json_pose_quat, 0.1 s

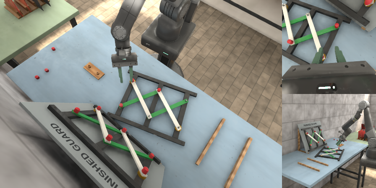R 506 -8 922, 46 38 -80, 63 -77 0, 36. Camera 794 208 1564, -37 -17 -91, -52 85 5
{"arm": {"position": [0.506, -0.008, 0.922], "rotation": [0.106, -0.894, -0.320, -0.296], "gripper": 0.036}}

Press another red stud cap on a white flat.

{"arm": {"position": [0.525, -0.058, 0.922], "rotation": [0.094, -0.907, -0.276, -0.304]}}
